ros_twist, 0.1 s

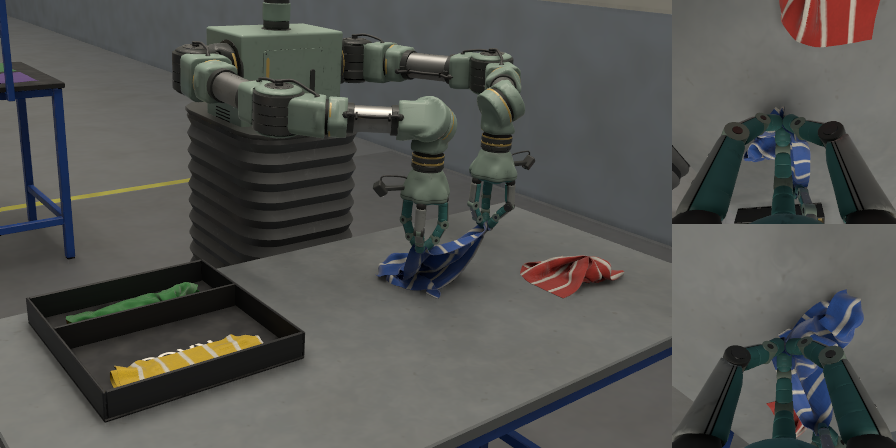R 601 -22 113, 0 0 -100, -64 77 0, 2, tips 0 -8 147, 7 6 146, -8 5 147. L 597 159 127, 0 -1 -100, 93 38 0, 1, tips 0 7 146, 7 -6 146, -6 -5 147. Base. Camera 1636 -984 655, -76 56 -34, 58 81 4

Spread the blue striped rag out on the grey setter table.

right_twist: {linear: {x: -0.020, y: -0.017, z: 0.049}, angular: {x: 0.00, y: 0.00, z: 0.04}}
right_gripper: {position: 0.030}
right_thumb: {thumb_x: 0.000, thumb_y: 0.000, thumb_z: 0.000}
right_index: {index_x: 0.000, index_y: 0.000, index_z: 0.000}
right_middle: {middle_x: 0.000, middle_y: 0.000, middle_z: 0.000}
left_twist: {linear: {x: -0.012, y: -0.003, z: 0.028}, angular: {x: 0.00, y: 0.00, z: 0.00}}
left_gripper: {position: 0.030}
left_thumb: {thumb_x: 0.000, thumb_y: 0.000, thumb_z: 0.000}
left_index: {index_x: 0.000, index_y: 0.000, index_z: 0.000}
left_middle: {middle_x: 0.000, middle_y: 0.000, middle_z: 0.000}
cmd_vel: {linear: {x: 0.000, y: 0.000}, angular: {z: 0.00}}
